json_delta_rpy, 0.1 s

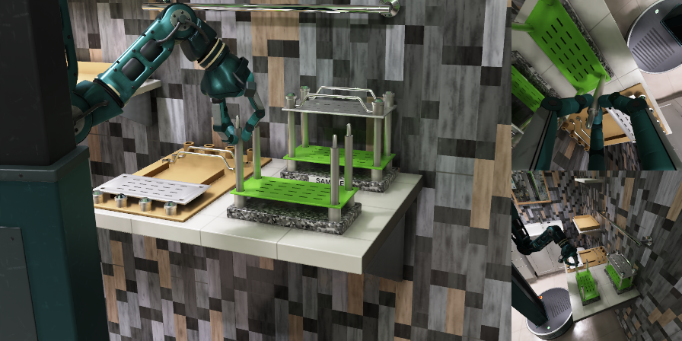R 304 -249 166, 18 -9 -98, -16 98 -12, 8, tips 0 -15 150, 9 5 148, -10 6 148. Base. Camera -945 -521 525, 93 18 -32, 18 -98 -3

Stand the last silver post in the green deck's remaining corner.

{"arm": {"position": {"x": 0.0, "y": 0.0, "z": -4.0}, "grip": 0.25}}
